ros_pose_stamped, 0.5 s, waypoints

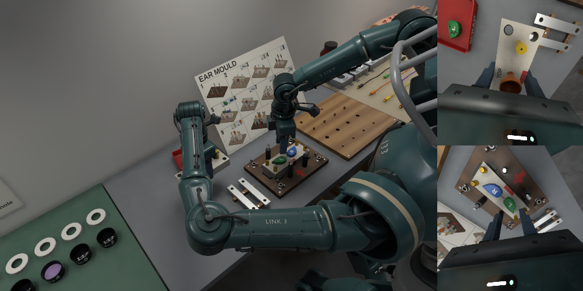R 393 102 102, 2 0 -100, -84 54 -1, 38. L 480 342 99, 0 -1 -100, -100 0 0, 58. Base. Camera -76 621 751, 63 -39 -67, -60 -79 -10
right_pose: {position: {x: 0.3933, y: 0.1020, z: 0.1022}, orientation: {x: -0.479, y: 0.878, z: -0.004, w: 0.006}}
right_gripper: {position: 0.0381}
left_pose: {position: {x: 0.4795, y: 0.3417, z: 0.0992}, orientation: {x: 0.707, y: -0.708, z: 0.005, w: 0.002}}
left_gripper: {position: 0.0580}
base: {forward: 0.0000, left: 0.0000, turn_left: 0.000}

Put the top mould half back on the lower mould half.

right_pose: {position: {x: 0.3595, y: -0.0773, z: 0.1257}, orientation: {x: -0.718, y: 0.696, z: -0.002, w: -0.001}}
left_pose: {position: {x: 0.4411, y: 0.2225, z: 0.1041}, orientation: {x: 0.704, y: -0.710, z: 0.007, w: 0.006}}
left_gripper: {position: 0.0479}
base: {forward: 0.0001, left: 0.0002, turn_left: 0.000}
